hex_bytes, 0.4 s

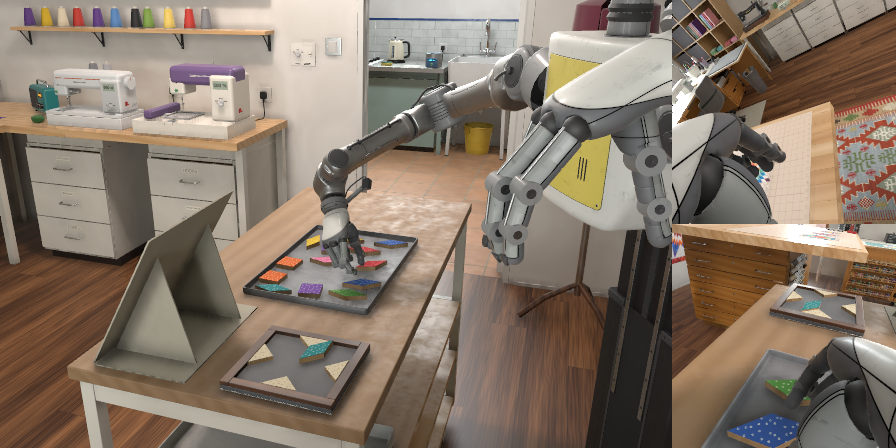R 50 608 1354, 44 88 -16, -34 0 -94, 27, tips 15 21 122, 17 81 124, 7 47 80, -11 43 71. L 179 169 442, 0 100 0, 99 0 14, 104, tips 9 10 133, 25 -112 135, 7 -113 135, -11 -113 131. Base. Camera 651, 0 35 94, 100 0 0

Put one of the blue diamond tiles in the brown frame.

7EE7CA8137F8801820BCB8008008008008008008008008008008008008007FB801800800800000800800800800800800800800800800800800800800800
